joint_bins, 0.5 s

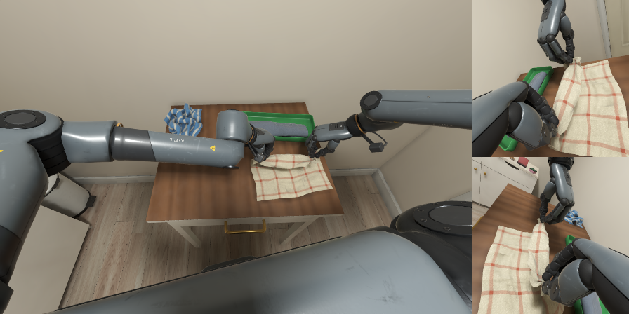R joints 37 107 -65 119 135 -34 -60, 414 -361 905, -8 5 -100, 58 82 0, 0, tips 17 42 122, 24 56 124, 6 56 124, -13 52 121. L joints 77 28 -93 106 48 -42 53, 442 -177 907, -8 -2 -100, -51 86 3, 0, tips 17 -44 121, 24 -53 123, 6 -56 123, -13 -52 121. Torso joints 695. Base. Head -13 56. Camera 119 -16 1437, 54 -12 -83, -22 -98 0

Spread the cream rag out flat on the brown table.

119 133 122 143 114 132 130 0 128 128 128 128 128 128 128 128 128 128 128 128 119 121 124 140 115 107 151 1 128 128 128 128 128 128 128 128 128 128 128 128 128 128 128 128 128 128
